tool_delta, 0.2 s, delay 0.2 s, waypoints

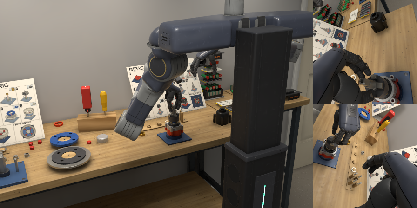R 222 468 1636, 1 100 -1, -99 1 -13, 82, tips 15 -2 124, 24 95 126, 6 95 125, -10 40 66, -22 39 59. L 66 590 1494, 1 100 -2, -61 -1 -79, 26, tips 15 -26 125, 24 -67 125, 6 -67 125, -10 -40 65, -22 -39 59. Base. Camera 743, -1 36 93, 100 2 0

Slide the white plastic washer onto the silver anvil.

R501500500500500500499t500500500i500500500m500500500r500500499l500500500 L500500480500500500501t500501500i500500500m500499501r500500500l500500500 B500500499
